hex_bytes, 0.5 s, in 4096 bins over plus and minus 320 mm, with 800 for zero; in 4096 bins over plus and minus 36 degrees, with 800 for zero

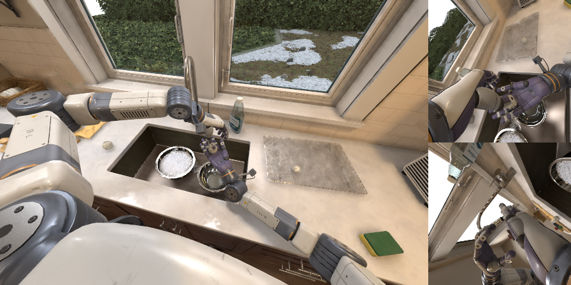R 13 420 401, -22 -88 41, -42 47 77, 29, tips 56 104 74, 27 143 97, 4 153 102, -18 144 98, -40 121 88. L 1 422 392, 0 100 0, -88 0 -48, 50, tips 44 -30 123, 22 -98 124, 4 -92 128, -13 -85 123, -29 -83 109. Base. Head 22 48. Camera 1548, 0 74 67, 100 0 0

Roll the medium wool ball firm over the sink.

800800800800800800B12800800800800800800800800800800800800800800800800800800800800800B627D16BC70780F77378C7FF6FC76C7E66C275F7C3733783800800800800800
